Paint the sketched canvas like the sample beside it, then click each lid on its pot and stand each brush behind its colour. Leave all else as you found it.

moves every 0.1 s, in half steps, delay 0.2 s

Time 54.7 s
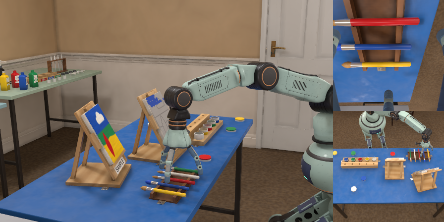C515 R506637554497599490561494421142t500418646i572541646m429541647e584565602

R504496498523492517500i490494500m510494500
R504498502525490521500t500510500i490494500m509495500
R502496504527488523500t500506500i490494500m509495500
R502496504527488523500t500504500i490494500m509494500
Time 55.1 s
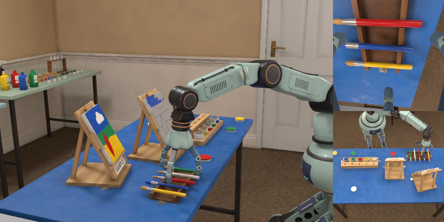C515 R506637554489599501564508423126t500430647i562536647m438536647e586562599

R502496502525486523500t500504500i490494500m509494500
R502496504525484523500t500506500i490494500m509494500
R500496504523482523500t500508500i490494500m510495500
R500498502523480523500t500509500i490494500m510495500
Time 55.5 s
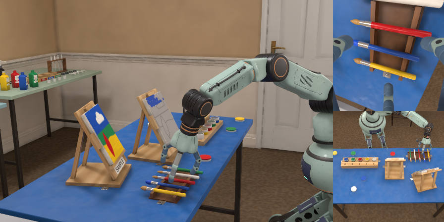C515 R506636555471594517567533433105t500436647i551529647m448530647e591556596

R502498502521480521500t500509500i490494500m510495500
R502498500519478521500t500508500i490494500m510494500
R502498500519476519500t500508500i489494500m510494500
R502498498517474519500t500511500i489494500m511494500
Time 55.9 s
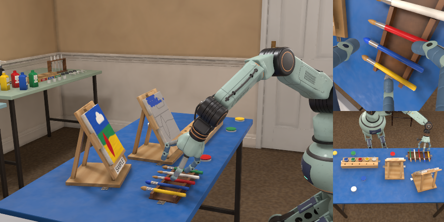C515 R506635556453584527568554450081t500446647i539522647m460524647e596551594

R502500496513478516500t500512500i489494500m511493500
R502502498510484510500t500512500i489494500m511493500
R502500500506490506500t500512500i490495500m511493500
Rt500513500i495497500m506497500
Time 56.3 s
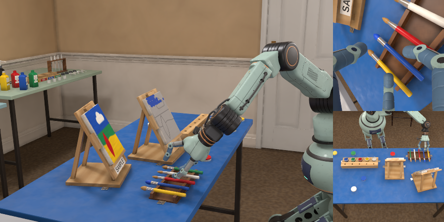C515 R506634556437573526566568470054t500458647i527515647m472517647e599547594

R500500500500500500500t500513500i496498500m505497500
Rt500502500i497498499m504498499
Rt500503498i493496497m508496497
R498504500t500502499i498499499m502499499
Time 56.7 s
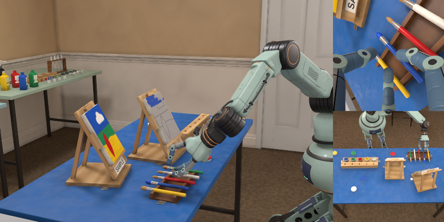C515 R506634556434571526566571475028t500475647i518511647m481511647e599546594

R490518500t500507499i495497498m505497498
R480532499500502500500t500507499i496497498m504497498
R474540499t500504499i497498498m503498498
R474542499500502500500t500500501i505503502m495503502
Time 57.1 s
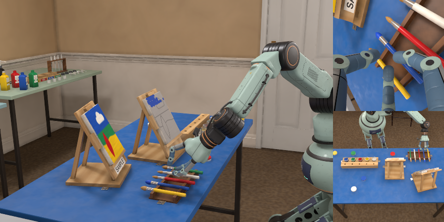C515 R505636556434571526566571475020t500478646i514508645m486508646e598548593

R480538501
R486532500
R488526502
R492524502
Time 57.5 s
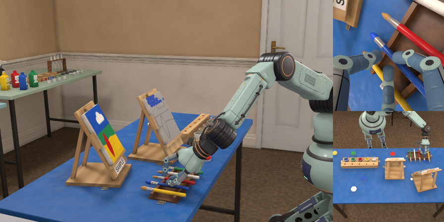C515 R500645556435571527566570473020t500481646i515509646m485508646e594556591

R496514502
hold
hold
Rt500505500i496498500m504498500
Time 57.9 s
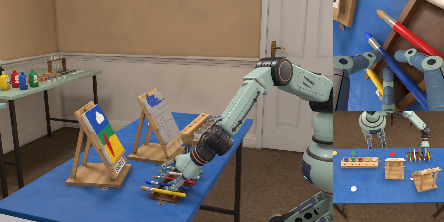C515 R498649556435571527566571473023t500480646i517510646m484509646e593560590

hold
Rt500505500i496498500m504498500
Rt500501499i499499499m501499499
Rt500502498i497498498m503498498
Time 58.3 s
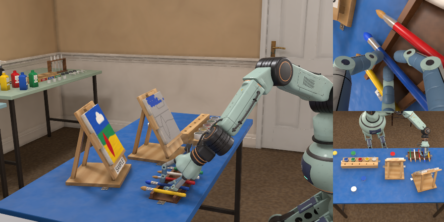C515 R498649556435571527566571474017t500483647i515509647m486508647e593560590

hold
R498498500t500503500i497498499m504498499
R498486500
R500474500t500502500
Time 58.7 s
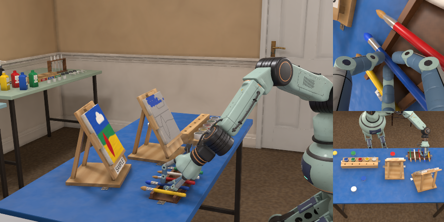C515 R498649556435571527566571474013t500485645i513507646m488507646e593560590

R502468500
R500466500t500501499i497499499
R498466500
R500470500
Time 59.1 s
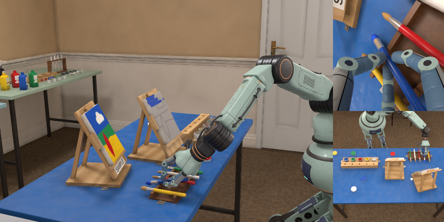C515 R498644556435571527566571474011t500487646i513507646m488506646e594556592

R500482500
R500494500
hold
hold
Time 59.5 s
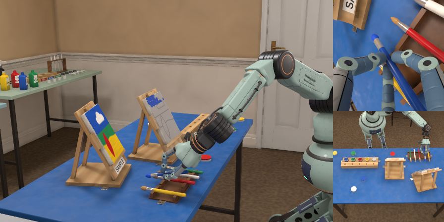C515 R498639556435571527566571474011t500487645i513506646m488506646e595554592

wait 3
R511484526500508494500t500503499i493497497m506497497
R522468553498516488500t500506498i491495495m509495495
R527458575497520482500t500506497i491495495m510495494
R527460587497522480500i491496495
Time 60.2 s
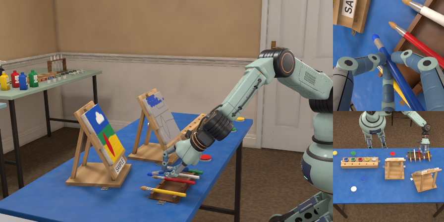C515 R499637560438573529567569471009t500488645i512506646m489506646e595553593

R527462595497524480500
R527466597497526480500t500504498m509497495
R527468599497526480500
R525470599495524480500
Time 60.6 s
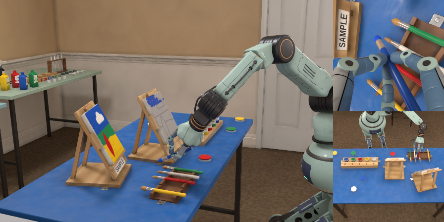C515 R506629579453581536569559458008t500489645i512505645m489505645e597542603

R526472601495526482500
R526474601493526482500
R525476599493526482500
R526476601491528484500
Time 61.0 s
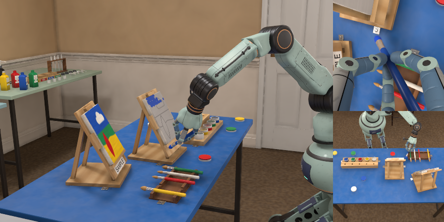C515 R512623600472587539567547443008t500489645i512505645m489505645e599534614

R528478603491528484500i491497496
R528480603489528484500
R526482601490528486500
R526482601488530486500m509497496
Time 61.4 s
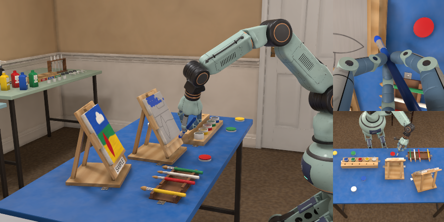C515 R518618622490592537559535428008t500489645i512505645m489505645e601529625

R528482603486530486500
R528484603486530488500
R526488601486532490500
R524490601484532491500
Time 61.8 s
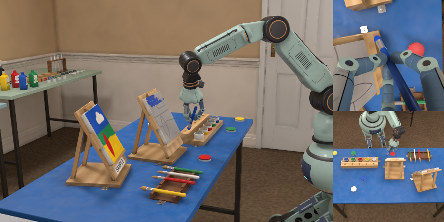C515 R525614647507596526542520412008t500489645i512506645m489505645e602525638

R524490601482530493500i490497495
R526492601480530495500
R526494601480530497500
R526498601482530497500
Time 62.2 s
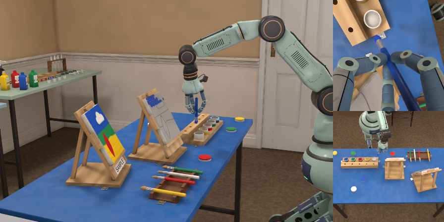C515 R530612666516598511524507403008t500489645i511506645m489505645e603525647

R526500601480530499500m510497495
R526500601480528501500
R530502603480528503500
R532504603478528505500
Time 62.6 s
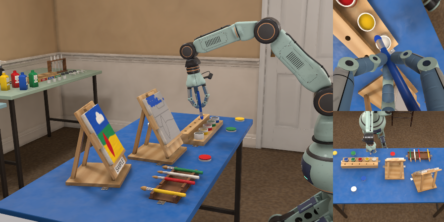C515 R537612690517598489499489401008t500489645i511506645m489505645e603529663

R534508605478526507500
R536510603480524509500
R540510601480524511500
R543510597482524511500
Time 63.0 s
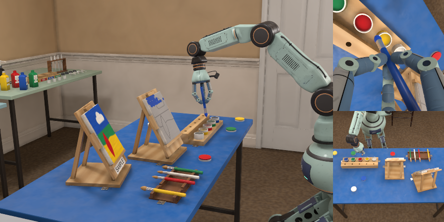C515 R543613709510596473482475405008t500489645i511506645m489506645e604532674

R545512596482524513500
R547512596484522513500
R551514596486522514500
R551514588486520514500
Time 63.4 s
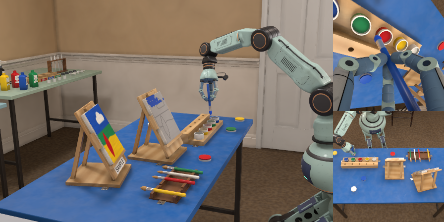C515 R552615730496591459469460414008t500489645i511506645m489506645e608539689

R547514574490516512500
R536512555494512508500
R517506529498506504500i490497495m510498495
R504500508500502502500
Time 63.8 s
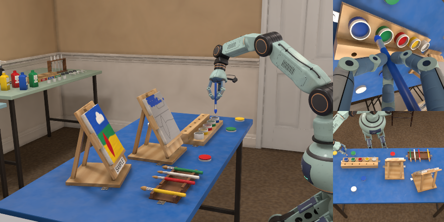C515 R562617748481586453462449422008t500489645i511506645m489506645e616546703

R500500500
R500500500500500500500
hold
hold
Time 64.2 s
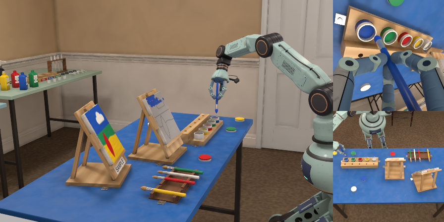C515 R563618750479586453462449423008t500489645i511506645m489506645e617547705

R492518504502500498500t500503499i491498496m508498496
R486534508506500496500t500501499i493499497m507499497
R488536508i494499498m506499498
R494526502t500499500i495499498m505500498
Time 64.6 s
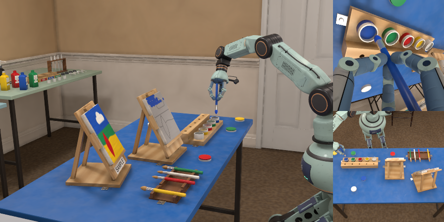C515 R562620751480586454461450423008t500489645i511506645m489506646e617548706

R498522500502500500500i495500498
R498518498506500498500t500499501i496500498m504500498
R498512498512500496500
R498504496520500491500i497499498m503498498
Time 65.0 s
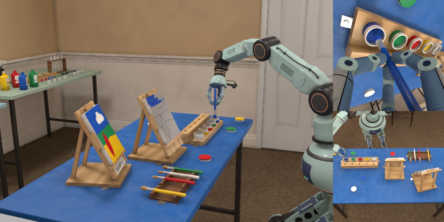C515 R561626752481588456461452422010t500488645i512507646m489506646e615551707

R498506496528500487500i498498499m503498499
R498506494532500487500
R498506494534500487500m502499499
R498506494532500487500
